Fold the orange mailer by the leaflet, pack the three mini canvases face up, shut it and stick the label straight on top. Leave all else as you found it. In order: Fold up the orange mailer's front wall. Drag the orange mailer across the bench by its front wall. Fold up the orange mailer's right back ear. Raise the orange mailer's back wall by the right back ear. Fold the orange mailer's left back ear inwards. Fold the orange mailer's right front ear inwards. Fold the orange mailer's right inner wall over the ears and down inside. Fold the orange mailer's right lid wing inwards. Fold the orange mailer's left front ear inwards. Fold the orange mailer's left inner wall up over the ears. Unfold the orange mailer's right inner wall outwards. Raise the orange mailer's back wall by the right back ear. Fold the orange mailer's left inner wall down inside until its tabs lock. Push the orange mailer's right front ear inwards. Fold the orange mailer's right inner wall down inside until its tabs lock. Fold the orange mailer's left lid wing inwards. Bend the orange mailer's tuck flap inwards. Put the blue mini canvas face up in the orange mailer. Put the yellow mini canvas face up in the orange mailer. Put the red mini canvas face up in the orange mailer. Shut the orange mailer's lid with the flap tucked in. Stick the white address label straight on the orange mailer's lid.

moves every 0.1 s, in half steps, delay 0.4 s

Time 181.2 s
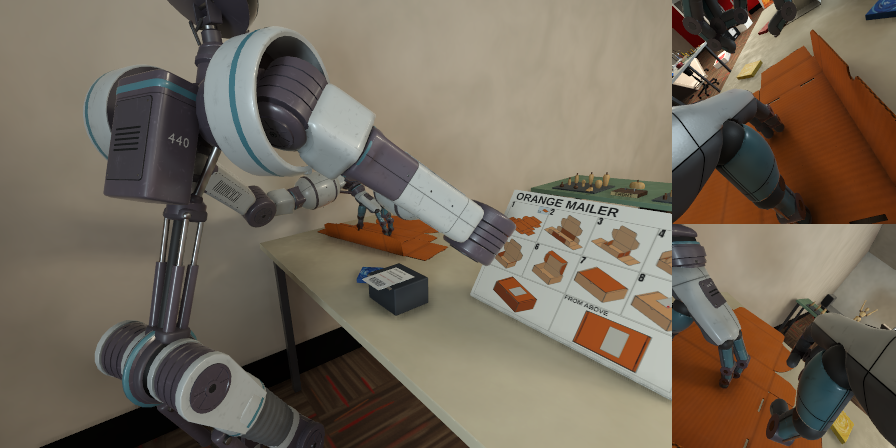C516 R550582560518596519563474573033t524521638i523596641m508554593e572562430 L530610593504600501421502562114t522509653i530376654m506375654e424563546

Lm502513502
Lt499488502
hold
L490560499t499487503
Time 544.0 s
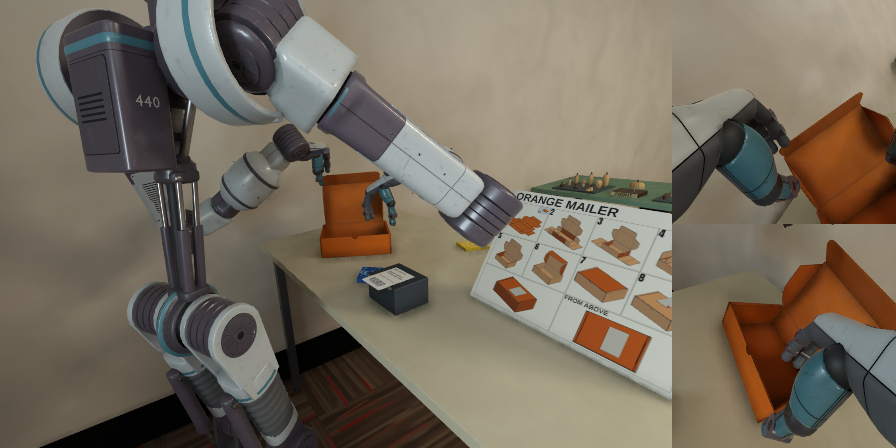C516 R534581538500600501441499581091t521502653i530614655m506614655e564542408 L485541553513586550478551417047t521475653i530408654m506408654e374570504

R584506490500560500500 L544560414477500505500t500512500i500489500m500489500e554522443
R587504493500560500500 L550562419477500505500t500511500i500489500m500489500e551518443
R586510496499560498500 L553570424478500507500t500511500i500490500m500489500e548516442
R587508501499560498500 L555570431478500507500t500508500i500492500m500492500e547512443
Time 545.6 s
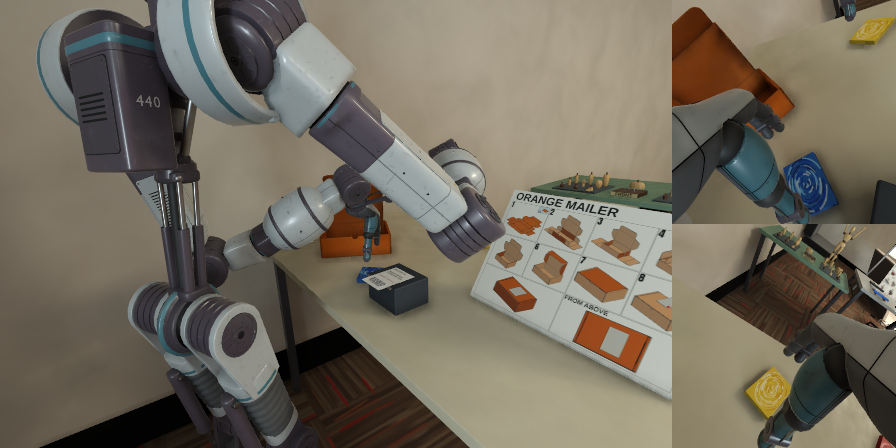C516 R605586537499600503589500545112t521492653i530624655m506625655e556550412 L519593499499600500473499404112t521508653i530376654m506376654e405581467

R507520503
hold
hold
hold
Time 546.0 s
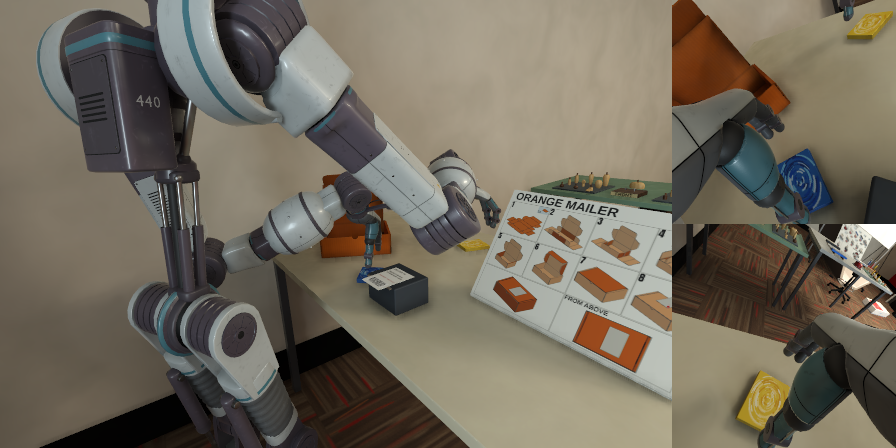C516 R614595540500600503599500514112t521492653i530624655m506625655e551551424 L519597499500600500473500404112t521508653i530376654m506376654e404582466

R499530498498500501500t500501500i500499500m500499500 L493528493500502500500t500499500i500503500m500502500
R499556498497500502500i500498500m500501500 L488554489t500498500i499502500m500501500
R498574497t500504501m500499500 L487572487t500493501i499505501m500503500
R500560500498498501500t500501500i500500499 L493564493t500498500i500501500
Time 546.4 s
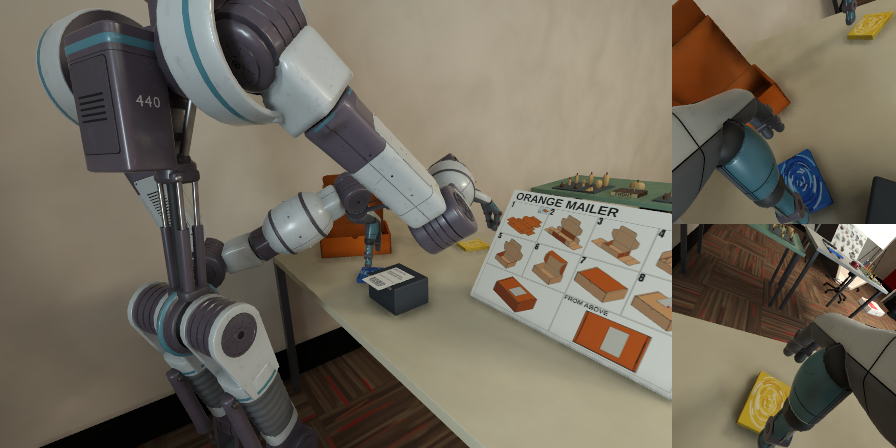C516 R615598540501600502599499513112t521492653i530624655m506625655e550551425 L519597499500600500473500404112t521508653i530376654m506376654e403582467

R500540500i500501500m500501500 L496542498t500496501i500504501e481502500
R498516501500500500500t500505501i500497501m500499500 Lt500502499i500499499e490500507
Rt500512502i499491502m500496500 L499506498500502500500
R499506498t500513501 Lt500502499i500500499m500502500
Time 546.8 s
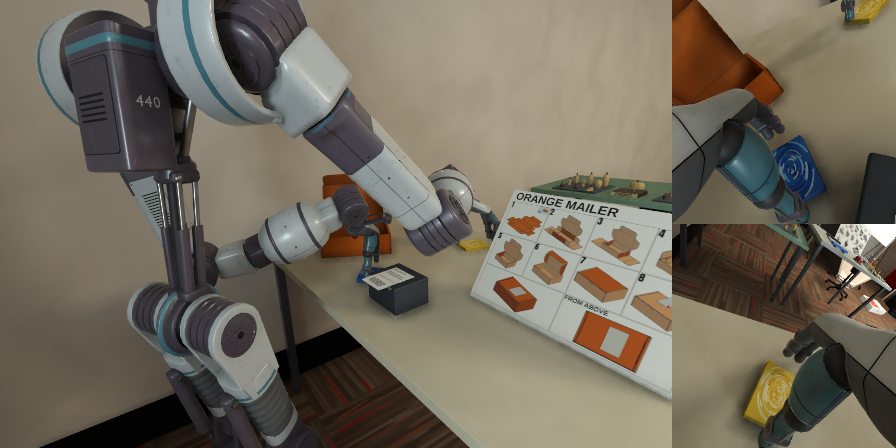C516 R615608539500600500599500513108t521494654i530622655m506624655e548553426 L518607497500600500472500404105t521504654i530380655m506378654e399583464

Rt500511501i500492501m500494500 L500504500t500497500i500504500m500506500
Rt500510500i500495500m500495500 Lt500493500i500508500m500510500
Rt500509500i500494500m500495500 Lt500490500i500510500m500513500
Rt500509500 Lt500489500i500511500m500513501
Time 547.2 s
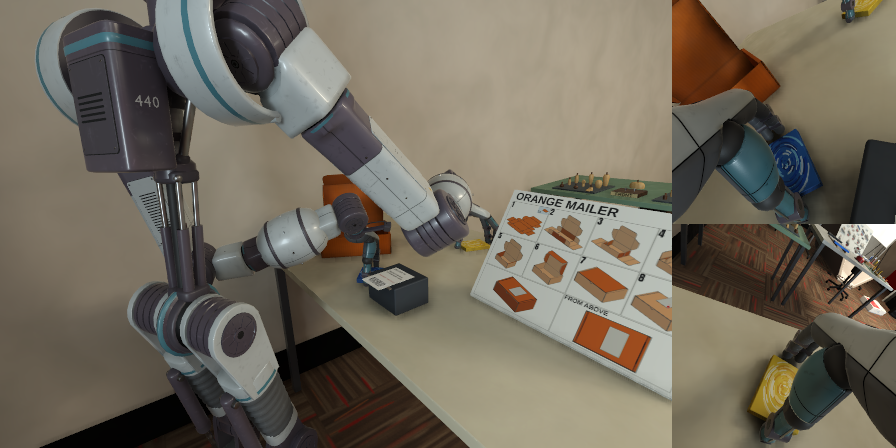C516 R615611540500600500599500514099t521501655i530617656m506624654e547553427 L517610497500600501472501404105t521505653i530380654m506379654e397583465

Rt501510500i500493500m500496501 Lt500489500i500507500m500512501
Ri500492500m500496501 Lt500497501i500503501m500500501
Rt501510500 Lt500490501i500507501m500501500
Rt501511500i500491500m500496500 Lt500483501i500511501m500503500
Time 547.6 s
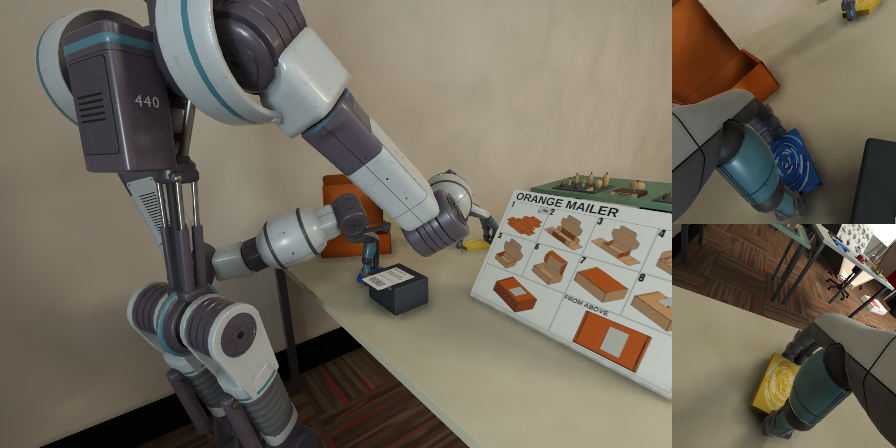C516 R615611540500600500599500514089t521506655i530613656m506619654e547553427 L517610497500600501471501404089t522497653i530389654m506388654e396583465

Rm500495500 Lt501482500i500512500m500504500
Lm500505500
Rt501513499i499490500
hold
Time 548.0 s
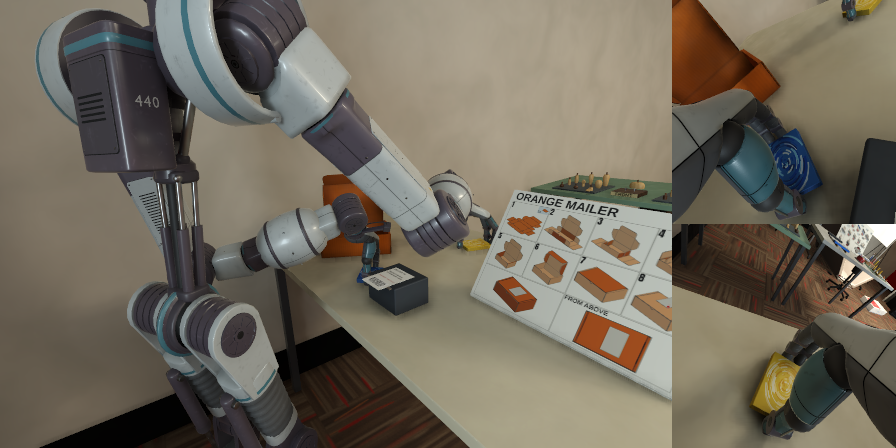C516 R615611539500600500599500514088t521507655i530613656m506618655e547553427 L517610497500600501471501404086t521496654i530390655m506389654e396583465

hold
R500506500t501514500i500486500m500495500
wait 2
R500478500 L500476500
R497446499500498500500e518490491 L500446500
R492408498500488500500t501516499e530482476 L498414511500496500500
R477396491500478500500 L488404522498494501500
R448408479498466501500 L475412545498492501500
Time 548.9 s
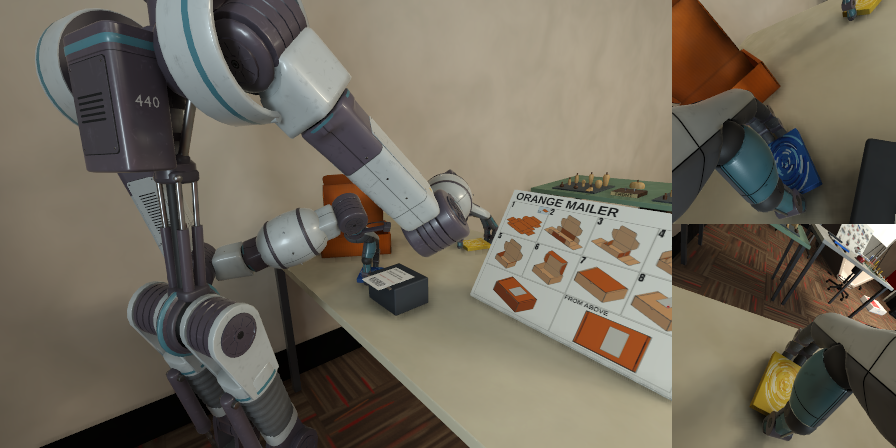C516 R615611539500600500599500514085t521507654i530612655m506614654e547553427 L517610497500600501472501404085t521495654i530390655m506389654e396583465

R419430472498456501500 L464430569498490501500
R399452466498452501500 L457450588501488502500e495490547
R392466466498452501500 L454462597501488502500e488490551
R387474466499452503500 L453474600501488502500e484490549
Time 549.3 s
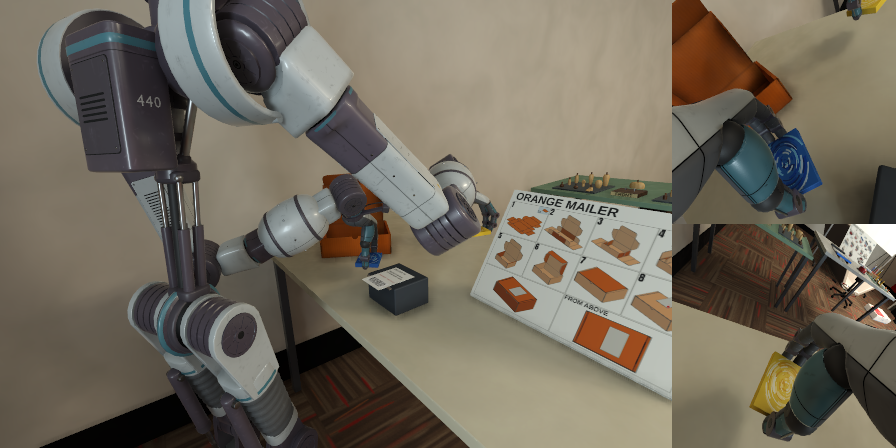C516 R613596539501600500598499521085t521507653i530612655m506613654e552551422 L516595499500600500474500404085t521495654i530390655m506390654e401582466

R387482469499452503500 L454482602500488500500e481490544
R397490474499452503500t502516500i499487500 L455492603500488500500e478490543
R410496480497452502500 L456500605500488500500
R432500484497452502500 L465512607501488502500
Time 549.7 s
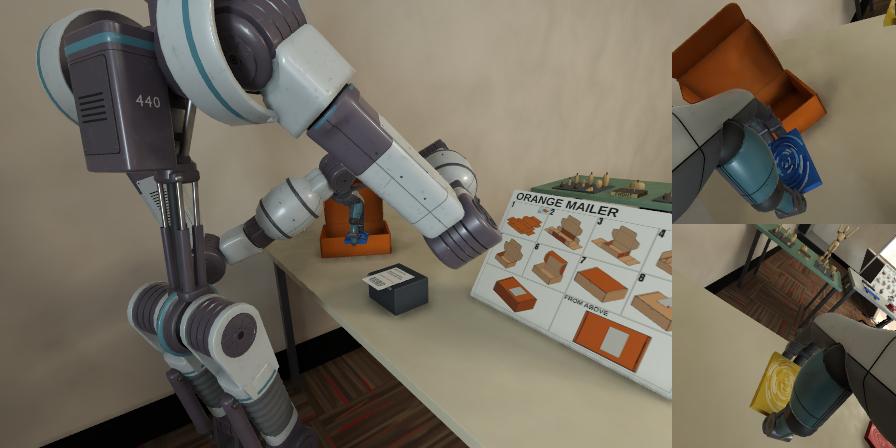C516 R594584533502600500586498551085t521507653i530612655m506613654e555552406 L508583516500600500481500402085t521495654i530390655m506390654e400580475

R451502491499454503500 L474520606501490502500
R475500495501470504500 L486528593500492500500
L496534574502496499500e493490526
L503536548e492494517
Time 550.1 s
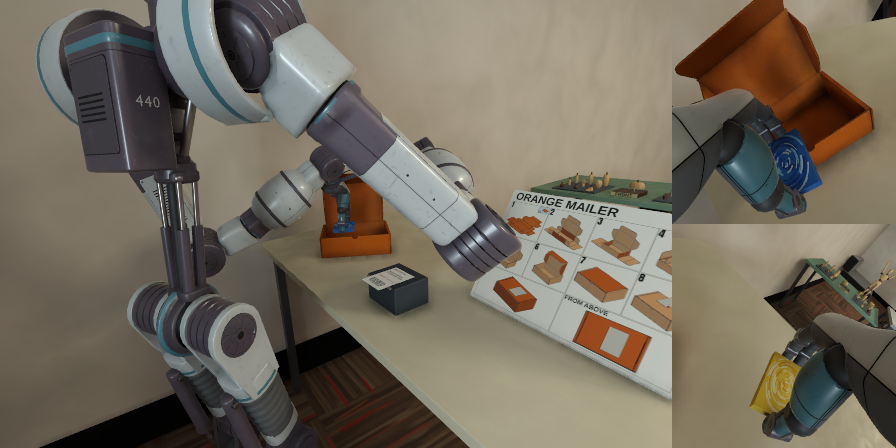C516 R573581527502600500564499577085t522507653i530612655m506613654e557552394 L499581537500600500490500401085t521495654i530390655m506390654e396578483

L501534528
L501522509
hold
R500500500 L502500499
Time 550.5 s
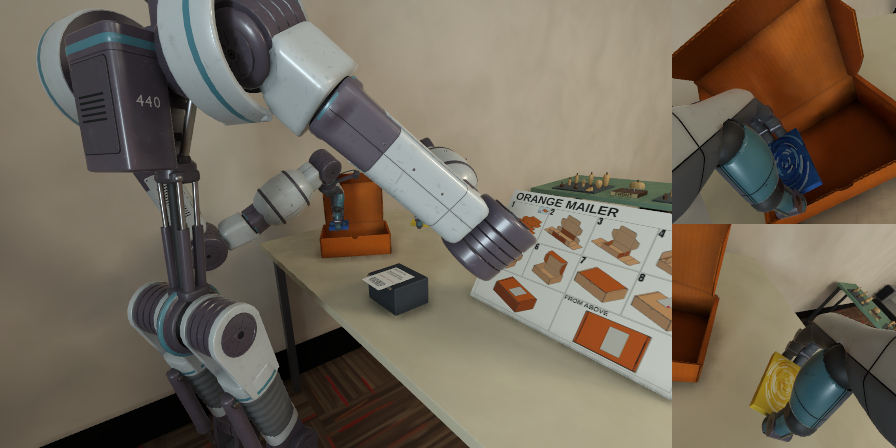C516 R567581526501600500546500589085t522507653i530612655m506613654e559549390 L495586556500600499495499400085t521495654i530390655m506390654e395576490

hold
L500506500
L499526503e481492522
L499550506e470490527
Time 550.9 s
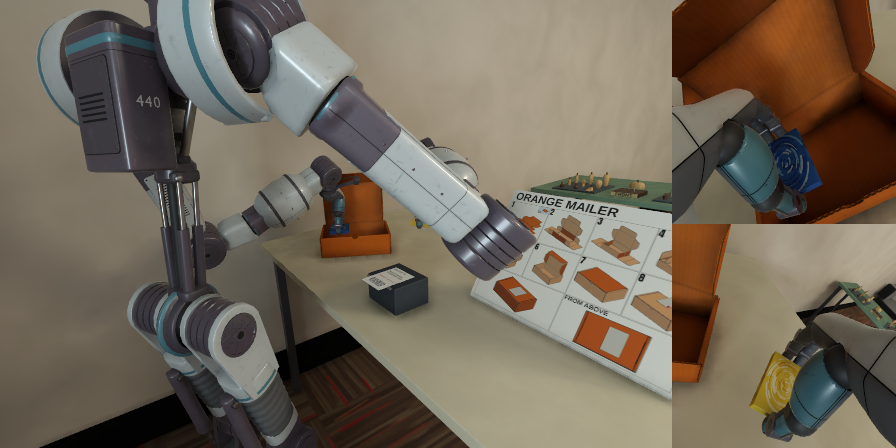C516 R567581526501600500546500589085t522507653i530612655m506613654e559549390 L495590560500600500495500400085t521495654i530390655m506390654e394576491

L488560508e467498512
L478560503e469506489
L480560499e473508484
L488556500t501487500i500509500m500503500
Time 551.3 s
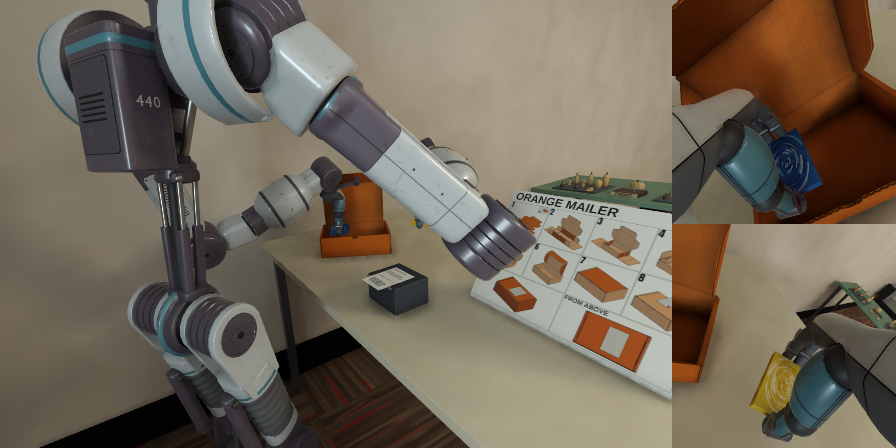C516 R567581526500600500546500589085t522507653i530612655m506613654e559549390 L496592560500600500495500400085t521495654i530390655m506390654e392576492

L494540499t500496500i500503500m500501500
L500516500500500500500t500501500i500499500m500499500
L500504500
R500502500 Li500499500m500498500
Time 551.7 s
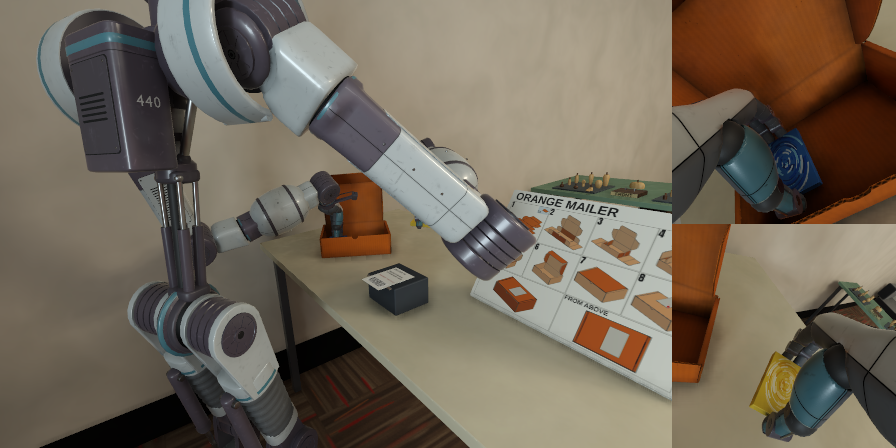C516 R567581526501600500546500589085t522507653i530612655m506613654e559549390 L492605561500600500495500400085t521495654i530390655m506390654e386576492

Lt500500501i500499500m500498500
Lt500502500i500496500m500495500
Lt500505500i500492500m500491501
Li500491500m500491501
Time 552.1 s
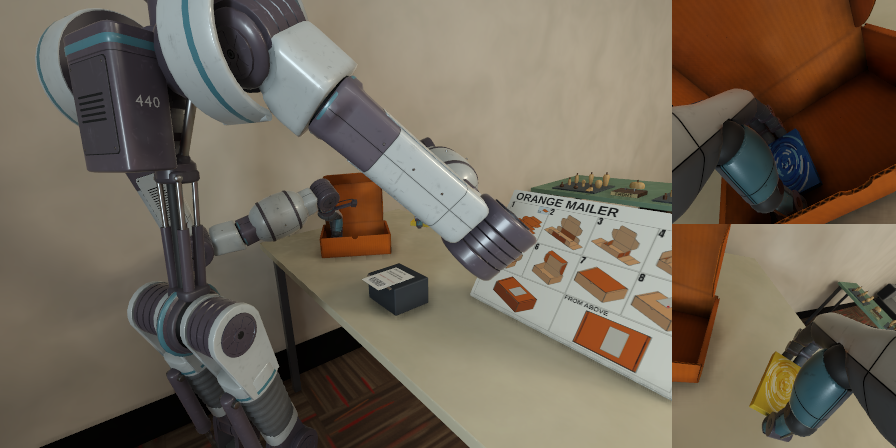C516 R567581526501600500546500589085t522507653i530612655m506613654e559549390 L492609561500600500495500400088t521498653i530389655m506389654e385576491

Lt500502500i500495500m500491501
Li500499500m500493500
Li500502500m500494500
hold
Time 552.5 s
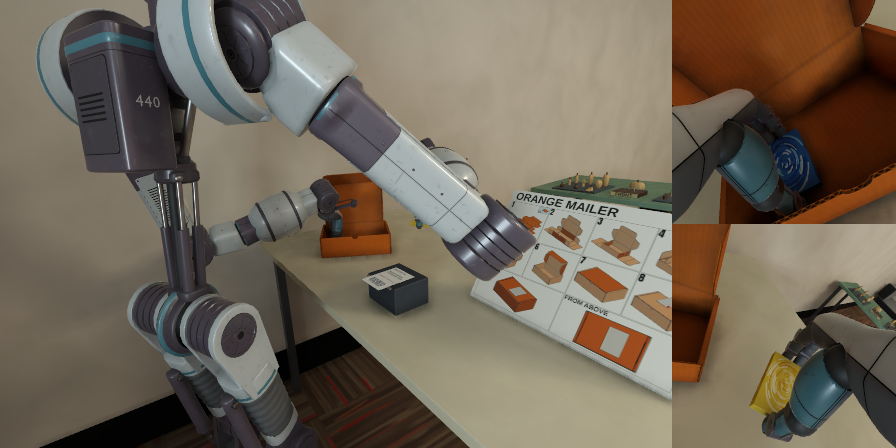C516 R567581526500600500546500589085t522507653i530612655m506613654e559549390 L492609561500600501495501400094t521500654i530385655m506387654e384576491

hold
L504476499
L509446499m500498501
L519412497m500502500
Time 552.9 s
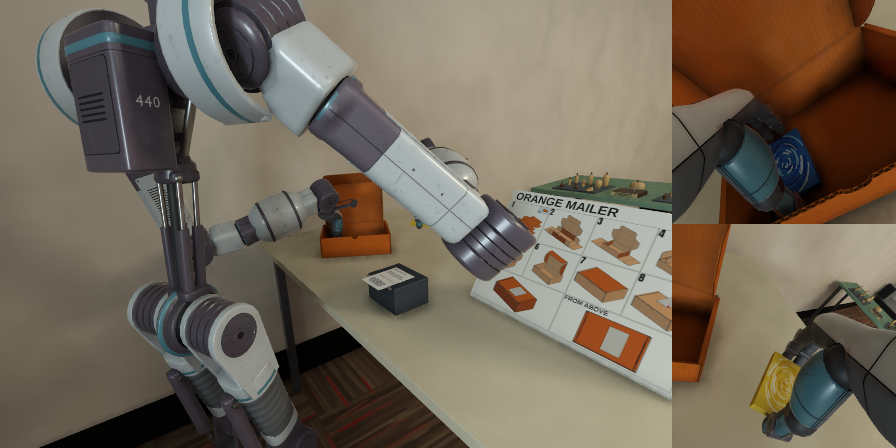C516 R567581526500600500546500589085t522507653i530612655m506613654e559549390 L492609561500600501495501400101t521502654i530382655m506380654e384576491

L521400489m500504500e536486526
L514398470e530488521
L500402452m500502500e519494511
L487408439500508500500
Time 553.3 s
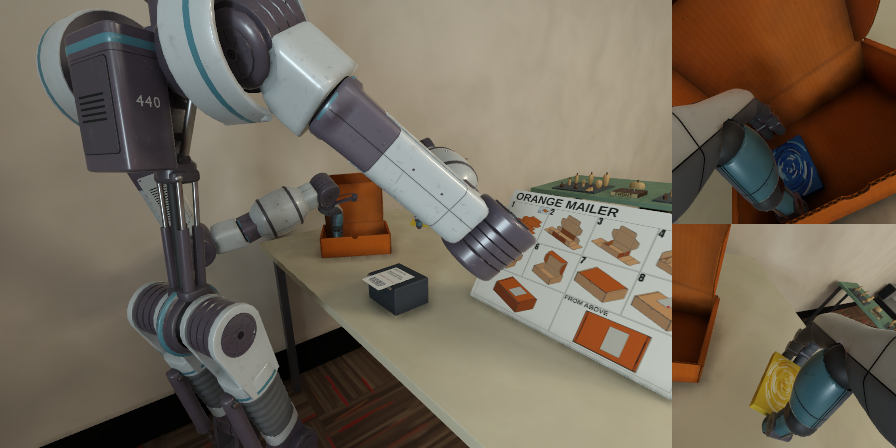C516 R567581526501600500546500589085t522507653i530612655m506613654e559549390 L493602561500600500495500400102t521502654i530382655m506377655e386576492

L478408440503518501500t500503500i500497500m500498500
L468402461503526501500t500506500i500494500m500494500
R496500501499498498500 L462396486503528501500m500495500e474480544
R475500509499490498500 L458394506504530499500e471472555
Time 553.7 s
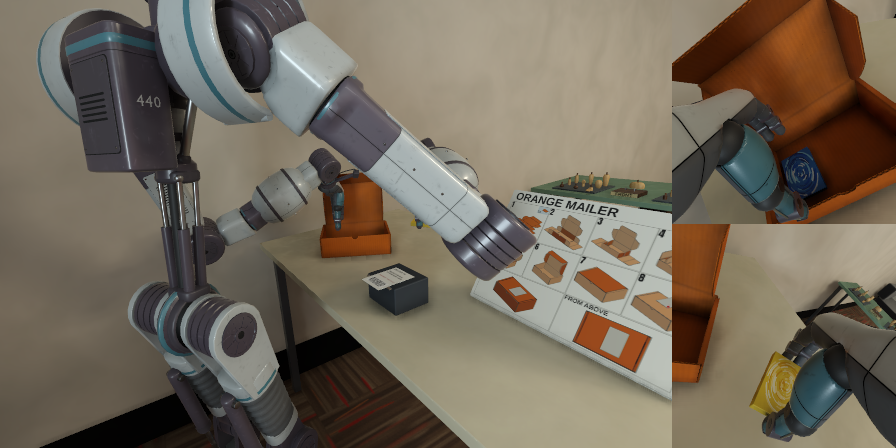C516 R567581526500600500546500589085t522507653i530612655m506613654e559549390 L495582554501600501495501400100t521502654i530382655m506381655e392574495

R447500518500482500500 L453398516503532498500e468470557
R420498524500476500500 L439408528503532498500e453470552
R402498529500474500500 L426420537503530498500e435470547
R395494533500474500500 L415434546503530498500
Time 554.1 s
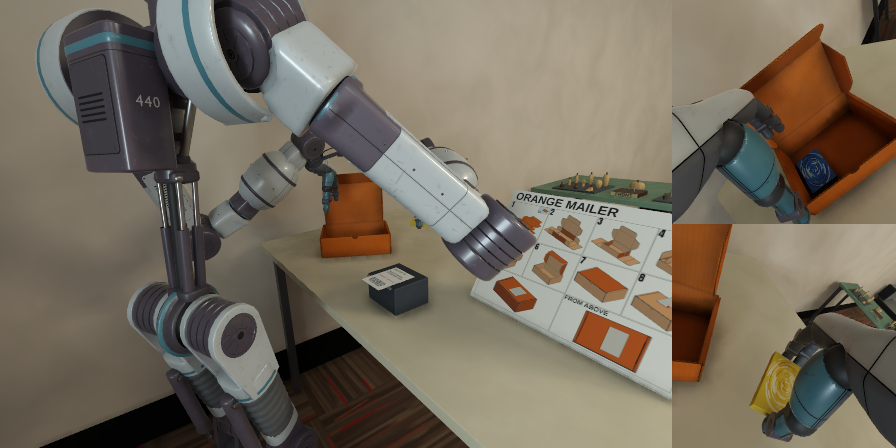C516 R566581526501600500545500589085t522507653i530612655m506613654e559549390 L488561547502600504477505403111t521508653i530376655m506376655e387572500

R392500532500476500500 L409450555503532498500
R395500533501476502500e484512544 L407458559503532498500
R396500535501474502500e481510548 L407460559505530497500
R398502538499476503500 L416464550505528497500
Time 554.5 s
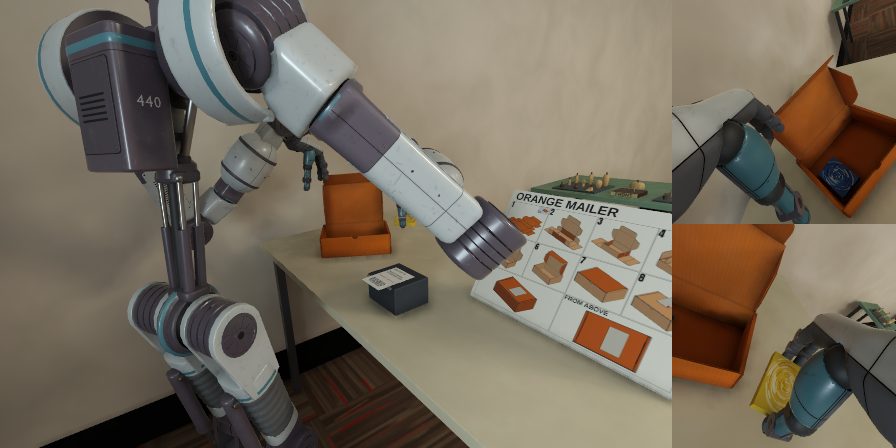C516 R549581532501600500529500596085t522507653i530612655m506613654e558551394 L476543553505600507456509410111t521508654i530376655m506376655e378566510

R403506545498480501500 L429470542505526497500
R416514558500488500500 L447478532502516499500
R435522572 L463484524500506500500
R463528575 L481492515
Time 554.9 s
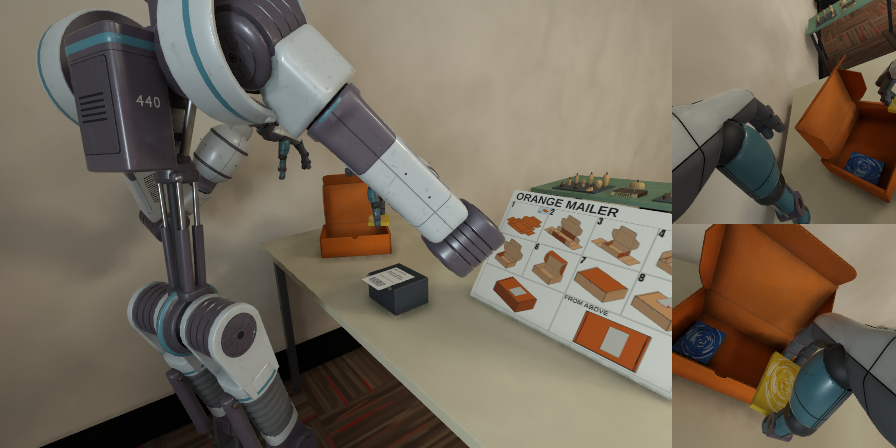C516 R527581539501600500512500599085t522507653i530612655m506613654e554554404 L457534565508599510438512423111t521508654i530376655m506376655e357560515

R490532569
R503534548
R503532527
R502518511
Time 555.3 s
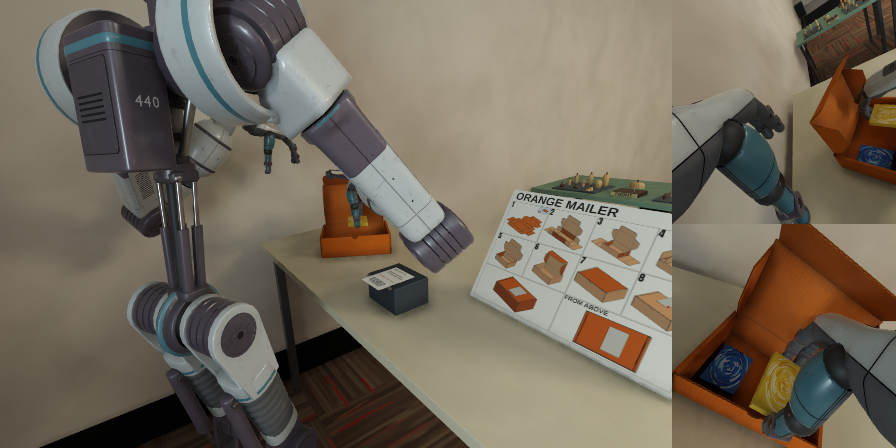C516 R511584551501600500505500600085t522507653i530612655m506613654e546558418 L447529571509599510430514430111t521508654i530376655m506376655e344555516

R501506502
hold
hold
R500524500501500502500
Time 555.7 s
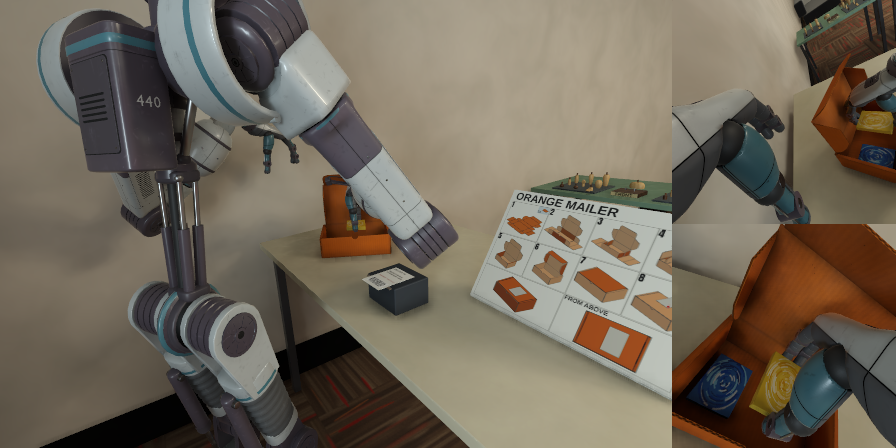C516 R511591560501600499505501600085t522507653i530612655m506613654e541559426 L447530571509599510430514430111t521508654i530376655m506376655e344554516

R500548500
R499564498499500503500
R500560500
R500558500
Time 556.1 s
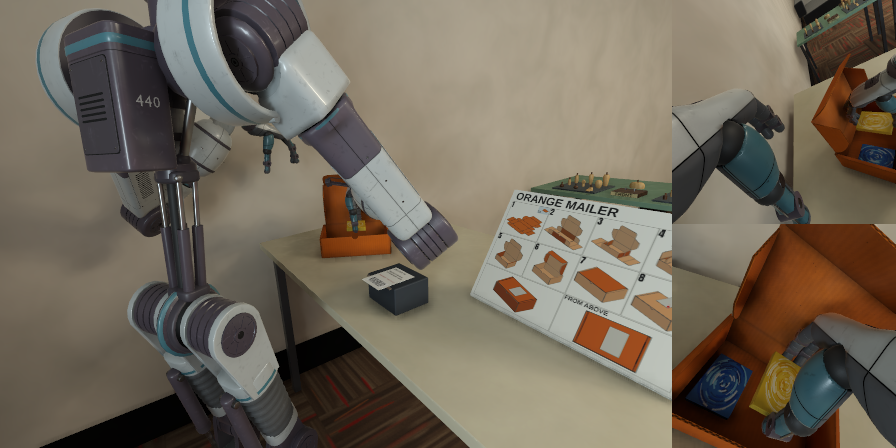C516 R511591560501600500505500600085t522507653i530612655m506613654e540559426 L447529571509599510430514430111t521508654i530376655m506376655e344554516

R498556501
R493538500
R488518500t500513500i500490500
R488502500t500504500i500497500m500499500
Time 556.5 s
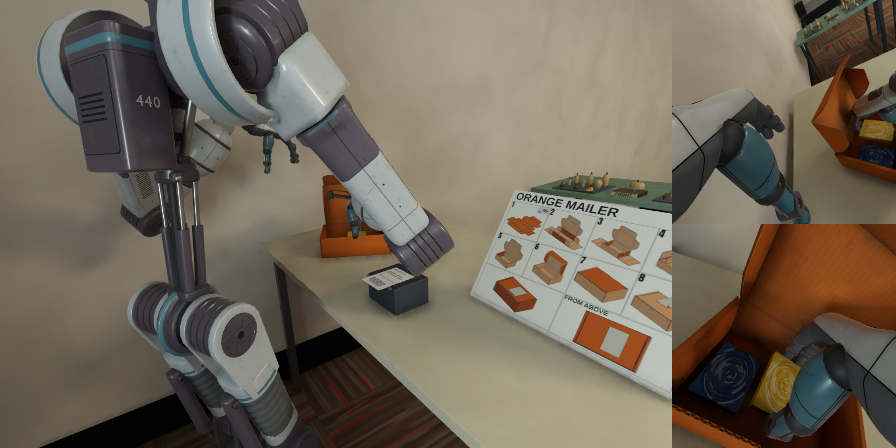C516 R511603560499600500505500600085t522507653i530612655m506613654e538561424 L447529571509599510430514430111t521508654i530376655m506376655e344554516

Rt500499500i500501500m500501500
hold
Rt500499500i500501500m500501500
Ri500501500m500502500
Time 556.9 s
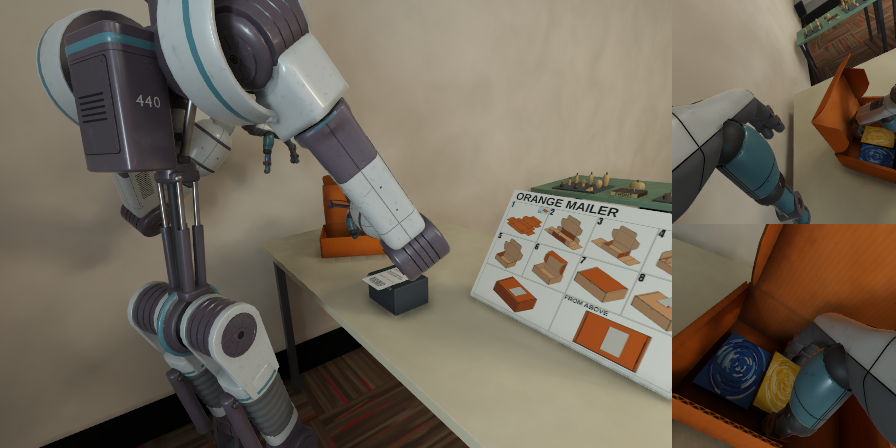C516 R509610561499600500505500600085t522507653i530612654m506613654e535563423 L447529571509599510430514430111t521508654i530376655m506376655e344554516

Rt500497500i500503500m500503500
Rt500492500i500506500m500506500
Rt500493500i500505500m500506500
Rt500496500i500502500m500505500
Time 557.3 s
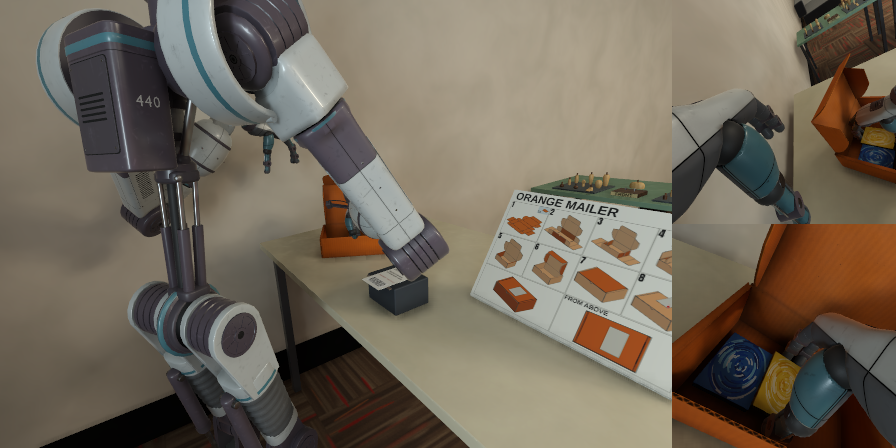C516 R509610560500600500505500600089t522505653i530614654m506614654e535564423 L447529571509599510430514430111t521508654i530376655m506376655e344554516

Ri500499500m500503500
hold
hold
hold
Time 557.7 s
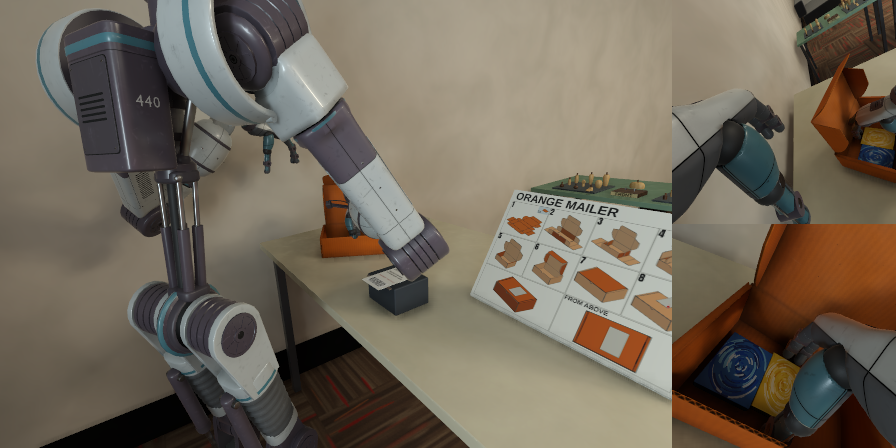C516 R509610560500600500505500600102t521497653i530619655m506620654e535564423 L447529571509599510430514430111t521508654i530376655m506376655e344554516

R501474497
R499446496e519486504
R499416496m500498500
R500404488m500497500
R501402473m500496500
R503412453
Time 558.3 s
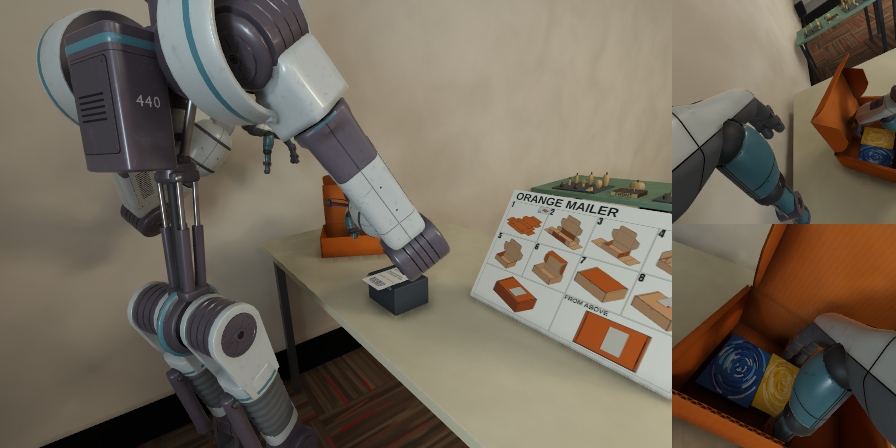C516 R509607560500600500505500600102t521497653i530618655m506622654e535564423 L447530571509599510430514430111t521508654i530376655m506376655e344555516

R508434428m500499500
R517454410
R532470403498502501500
R546478403498504501500t500502500i500498500m500498500
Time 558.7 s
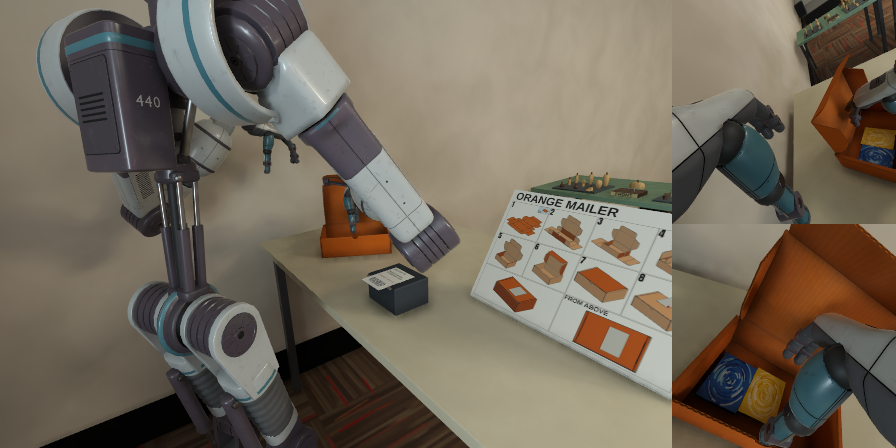C516 R509588556500600501505499600100t521498653i530618655m506619654e541560423 L447530571509599510430514430111t521508654i530376655m506376655e344554516

R557484408497506499500t500505500i500494500m500495500
R561486410497506499500t500509500i500491500m500491500
R565486412497506499500t500510500i500490500m500490500 L500500500
R563486411498506501500t500511500i500490500m500489500e545454401
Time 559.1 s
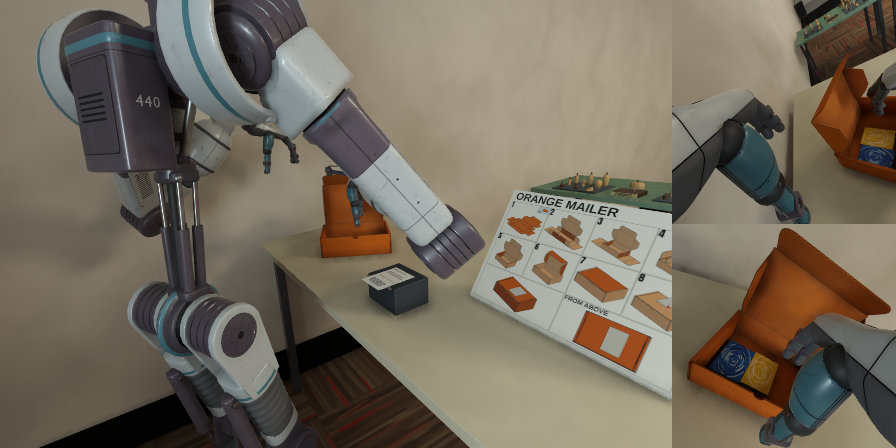C516 R513578538500600501506499600100t521498653i530618655m506618654e548558410 L447529571509599510430514430111t521508654i530376655m506376655e344555516

R563486411498506501500t500511500i500495500m500490500
R563486413498506501500t500504500i500495500m500495500
R556486425497506499500t500503500i500495500m500496500
R547488436497506499500i500498500m500499500
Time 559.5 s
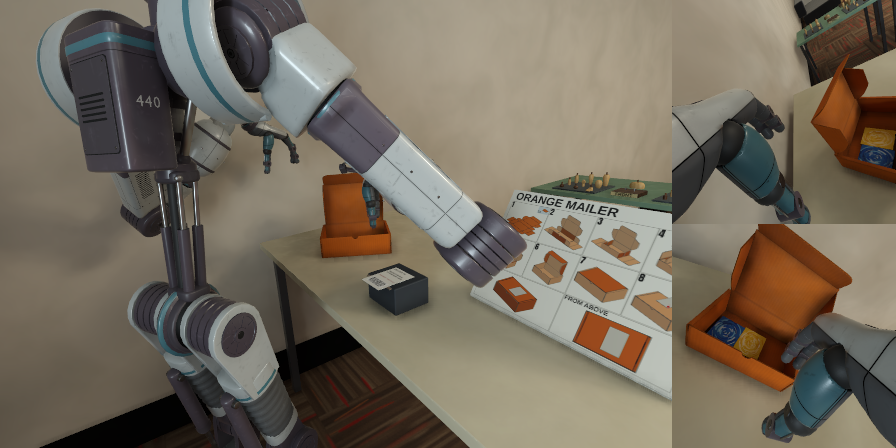C516 R526575520500600501510499599080t522507653i530607655m506608654e556552391 L447529571509599510430514430111t521508654i530376655m506376655e344555516

R535492451498506501500t500510500i500494500m500496500
R525494465500504500500t500501500i500499500m500499500
R512498482t500504500i500496500m500498500
Rt500497500i500501500m500501500
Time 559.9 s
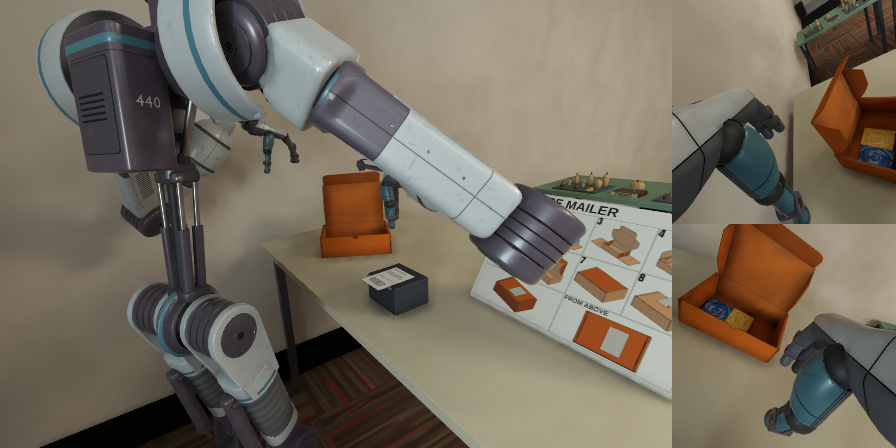C516 R538572503500600500514500599066t522514653i530600655m506600654e564541370 L447529571509599510430514430111t521508654i530376655m506376655e344555516

hold
R501500502i500502500
hold
R502500499500502500500
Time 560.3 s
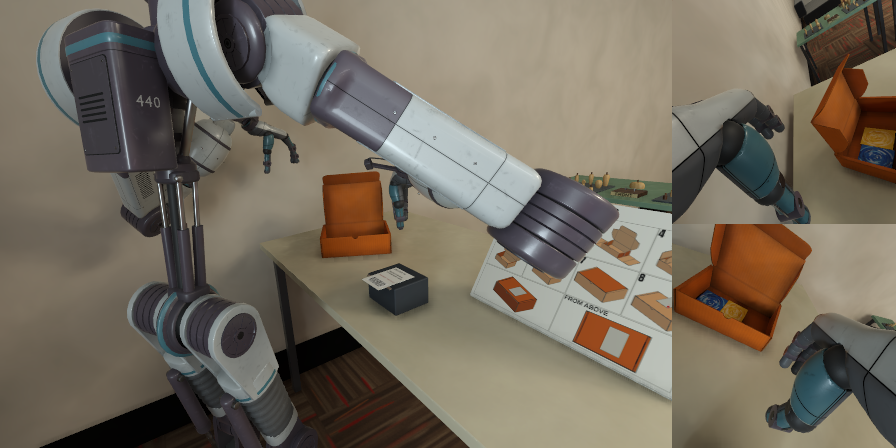C516 R542571497500600501517499599059t522519653i530597655m506598654e566534361 L447529571509599510430514430111t521508654i530376655m506376655e344555516

B500500499
B500500495
B500500488
B500500481
R500500500 B500500475
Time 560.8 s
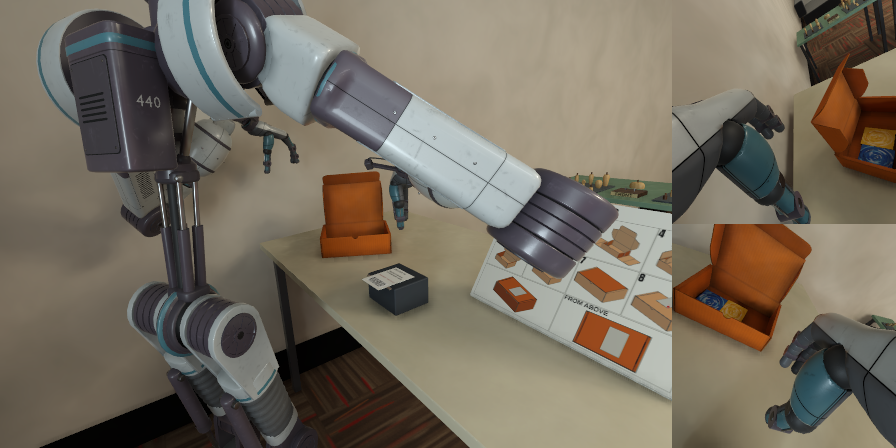C516 R542571497500600500517500599062t522517653i530599655m506599654e566535361 L447529571509599510430514430111t521508654i530376655m506376655e344555516

B500500469
B500500462
B500500456
B500500451
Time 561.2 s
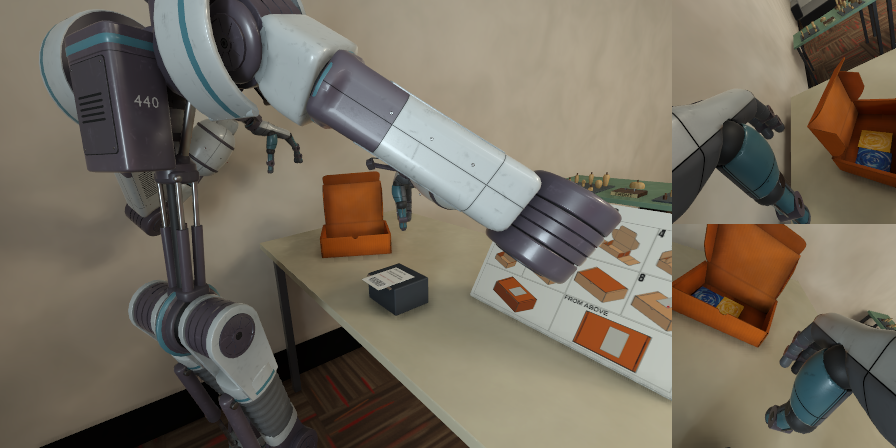C516 R545571493500600500520500598062t522517653i530599655m506599654e565535357 L451529571509599510428514432111t521508654i530376655m506376655e347555519

B500500446
B500500441
B500500436
B500500431
